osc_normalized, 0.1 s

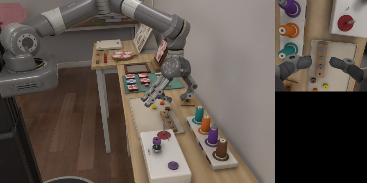R 607 -226 1008, -2 -14 -99, -100 8 1, 34, tips 0 -30 158, 30 124 158, 0 27 161, -30 125 157. Base. Camera 240 -997 1485, 23 86 -46, 96 -28 -4

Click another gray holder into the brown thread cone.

[-0.018, 0.028, -0.135, 0.000, 0.000, -0.009, 0.55, 0.000, 0.000, 0.000, 0.000, 0.000, 0.000, 0.000, 0.000, 0.000, 0.000, 0.000, 0.000, 0.000, 0.000, 0.000]
